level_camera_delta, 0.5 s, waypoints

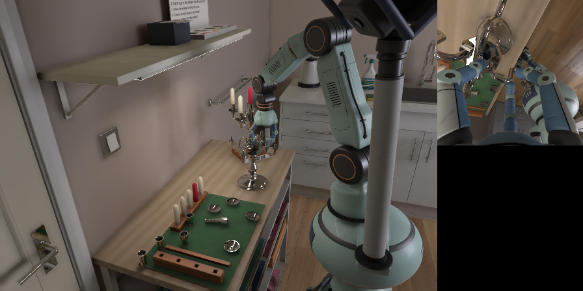R 172 568 1180, 3 100 -6, 88 -6 -48, 44, tips 0 -53 147, 16 9 147, -16 9 147. Base. Camera 775, -2 43 90, 100 4 0

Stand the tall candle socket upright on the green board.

R503479447500500500498t500503500i500500500m500500500 B500500500
